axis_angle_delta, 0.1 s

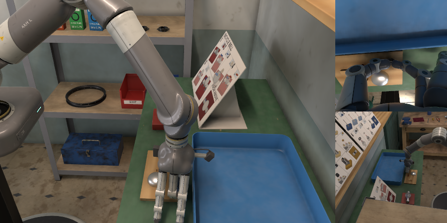R 609 -93 842, 0 0 -100, -18 -98 0, 1, tips 0 -14 158, 30 121 160, 0 11 160, -30 120 162. Camera 590 -734 1517, -1 85 -53, 100 1 0

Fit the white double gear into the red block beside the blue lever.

position: 0.0 0.0 0.2; gripper: 0.0; thumb: 0.0 0.2 -0.2; index: 0.0 -0.7 0.6; middle: 0.0 -0.6 -0.3; ring: 0.0 -0.6 0.5
